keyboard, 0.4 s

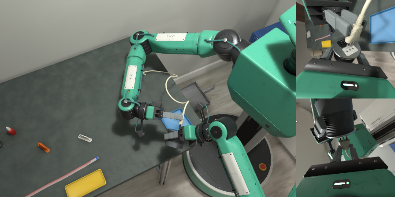R 115 840 417, 97 -9 -23, 19 87 46, 26. L 96 880 351, -66 73 16, 75 64 17, 69. Camera 1067, 0 86 51, 100 1 0

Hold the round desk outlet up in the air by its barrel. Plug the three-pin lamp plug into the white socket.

R> d4 f1 s6 q1 x26 L> a1 w1 e1 x10
